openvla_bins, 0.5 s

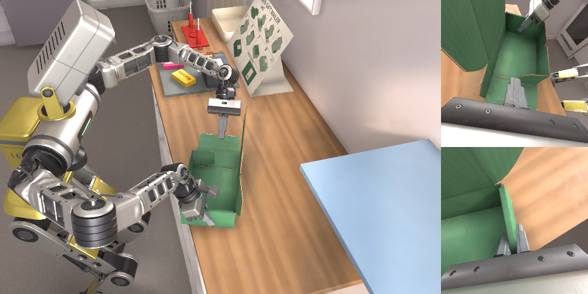R -29 215 1188, 45 67 59, -10 70 -71, 9. L 4 -39 1345, -10 99 -7, -99 -10 8, 0. Base. Camera 1817, 2 -71 -70

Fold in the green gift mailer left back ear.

128 128 128 128 128 128 0 192 133 166 124 113 114 1 128 128 128
